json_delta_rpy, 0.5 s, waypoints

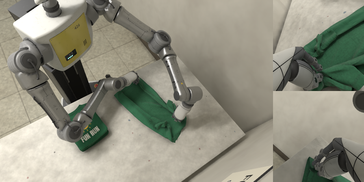R 372 181 36, 7 30 -95, 23 92 31, 0, tips 20 59 129, 28 63 137, 5 46 130, -11 52 132. L 730 147 44, -1 31 -95, -4 95 31, 0, tips 19 -54 130, 27 -64 137, 5 -56 135, -12 -52 131. Base. Camera 748 -370 1165, -25 39 -89, 81 58 3

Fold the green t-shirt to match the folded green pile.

{"right": {"position": {"x": -2.4, "y": -15.7, "z": -3.3}, "rotation": {"roll": -0.7, "pitch": 0.1, "yaw": 0.0}, "thumb": {"thumb_x": 2.0, "thumb_y": 23.8, "thumb_z": -15.1}, "index": {"index_x": -8.0, "index_y": -30.0, "index_z": -14.0}, "middle": {"middle_x": 0.0, "middle_y": -0.2, "middle_z": -0.2}, "ring": {"ring_x": 0.0, "ring_y": -0.1, "ring_z": 0.0}}, "left": {"position": {"x": -1.2, "y": -10.4, "z": -2.7}, "rotation": {"roll": 1.7, "pitch": 0.4, "yaw": 0.0}, "thumb": {"thumb_x": 3.0, "thumb_y": -25.9, "thumb_z": -15.9}, "index": {"index_x": -6.2, "index_y": 27.9, "index_z": -12.7}, "middle": {"middle_x": 0.9, "middle_y": 9.0, "middle_z": -5.5}, "ring": {"ring_x": 0.0, "ring_y": -0.9, "ring_z": 0.0}}, "base": {"forward": 0.1, "left": 0.2, "turn_left": 0.0}}
